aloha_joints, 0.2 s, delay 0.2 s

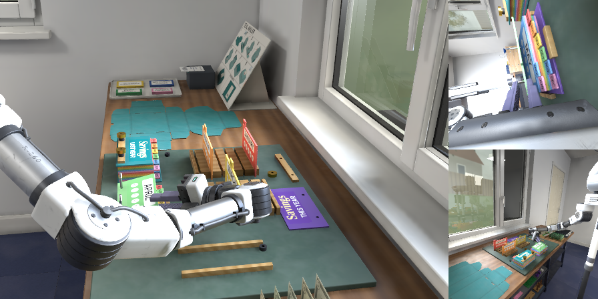R joints 47 58 -96 81 131 -108 -23, 581 102 79, -84 49 -23, 27 0 -96, 16. Torso joints 672. Base. Camera 540 -859 627, 17 90 -40, 98 -18 2
[0.828, 1.016, -1.672, 1.414, 2.293, -1.889, -0.402, 0.15, 0.672, 0.000, 0.000, 0.000]

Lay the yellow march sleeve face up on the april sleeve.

[0.821, 1.109, -1.595, 1.479, 2.228, -1.834, -0.458, 0.15, 0.671, 0.000, 0.000, 0.000]
